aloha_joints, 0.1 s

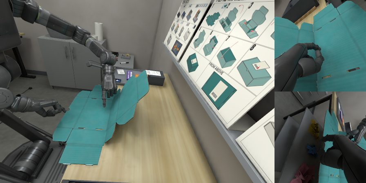R joints 7 46 -58 132 7 -50 -9, 287 -87 828, 46 -8 -88, 27 96 5, 0, tips 33 78 94, 29 110 121, 5 40 64, -10 38 58, -22 37 54. L joints 58 36 -77 84 89 -48 -40, 476 84 847, 1 -3 -100, -24 97 -3, 0, tips 33 -78 95, 29 -110 121, 6 -40 64, -10 -38 59, -22 -37 55. Torso joints 360. Base. Camera 591 -503 1303, 7 83 -55, 99 0 13
[1.016, 0.627, -1.349, 1.466, 1.549, -0.842, -0.690, 0.00, 0.033, -0.078, 0.095, 0.029, -0.110, 0.121, 0.006, -0.040, 0.064, -0.010, -0.038, 0.059, -0.022, -0.037, 0.055, 0.128, 0.809, -1.008, 2.296, 0.125, -0.866, -0.160, 0.00, 0.033, 0.078, 0.094, 0.029, 0.110, 0.121, 0.005, 0.040, 0.064, -0.010, 0.038, 0.058, -0.022, 0.037, 0.054, 0.360, 0.000, 0.000, 0.000]

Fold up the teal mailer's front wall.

[1.006, 0.605, -1.354, 1.450, 1.535, -0.829, -0.685, 0.00, 0.033, -0.078, 0.095, 0.029, -0.110, 0.121, 0.006, -0.040, 0.064, -0.010, -0.038, 0.059, -0.022, -0.037, 0.055, 0.143, 0.825, -1.061, 2.232, 0.080, -0.754, -0.260, 0.00, 0.033, 0.078, 0.095, 0.028, 0.110, 0.121, 0.005, 0.040, 0.064, -0.010, 0.038, 0.058, -0.021, 0.037, 0.054, 0.360, 0.000, 0.000, 0.000]
